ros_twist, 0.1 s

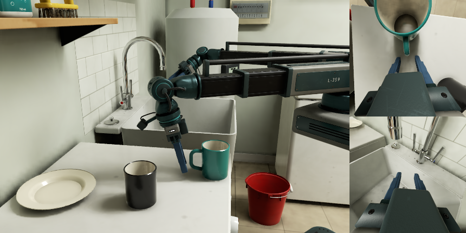R 813 368 987, 12 83 -54, 99 -14 0, 36. L 219 712 886, -14 -22 -97, -84 54 0, 40. Camera -421 1181 1297, 78 -54 -31, -57 -82 -1

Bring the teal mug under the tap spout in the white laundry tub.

right_twist: {linear: {x: 0.000, y: 0.000, z: 0.000}, angular: {x: 0.00, y: 0.00, z: 0.00}}
right_gripper: {position: 0.036}
left_twist: {linear: {x: -0.045, y: -0.052, z: 0.005}, angular: {x: 0.00, y: 0.00, z: 0.00}}
left_gripper: {position: 0.040}
